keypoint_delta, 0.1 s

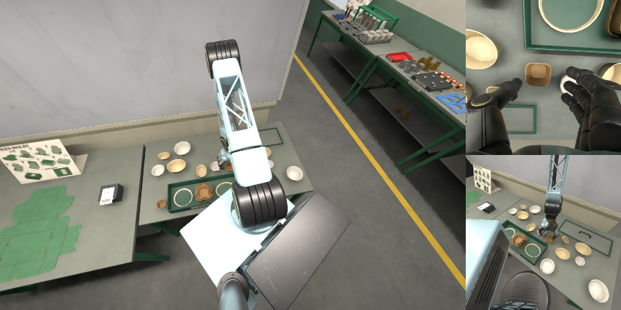R -29 1072 608, -2 100 0, -98 -2 -19, 81, tips 0 -53 176, 30 50 178, 0 51 178, -30 51 178. Base. Camera 1184, 0 85 53, 100 0 0

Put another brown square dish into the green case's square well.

R509515510496500499505501501t500501500i500500500m500500500r500500500 B500500500
